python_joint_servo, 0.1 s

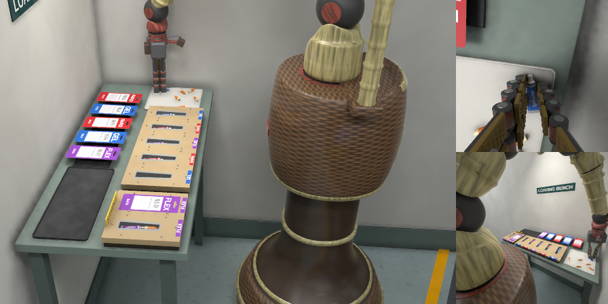R joints 32 39 35 72 0 33 -40, 570 -332 22, -1 1 -100, 14 -99 -1, 14. Torso joints 237. Camera 339 1397 871, -1 -84 -54, -100 -1 3
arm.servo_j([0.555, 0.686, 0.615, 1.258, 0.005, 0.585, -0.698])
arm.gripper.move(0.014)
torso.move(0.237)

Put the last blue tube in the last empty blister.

arm.servo_j([0.552, 0.672, 0.615, 1.268, 0.006, 0.590, -0.704])
arm.gripper.move(0.012)
